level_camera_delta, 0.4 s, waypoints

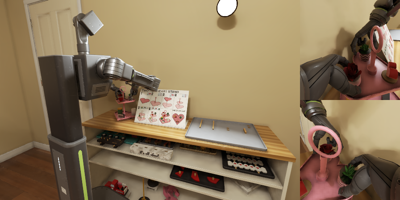R -183 278 1364, -31 95 -2, -3 1 100, 61, tips 13 3 104, 20 76 106, 5 76 106, -8 34 55, -18 33 50. L -285 283 1399, 25 87 -43, -85 -1 -52, 56, tips 13 -5 105, 20 -74 106, 5 -74 106, -8 -34 55, -18 -33 50. Base. Camera 463, 0 22 98, 100 2 0

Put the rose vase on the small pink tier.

R514456500500500500505t500498500i499502500m500502500r500500500l500500500 L479484531500500500510t500505500i500496500m500495500r500500500l499500499 B500500500
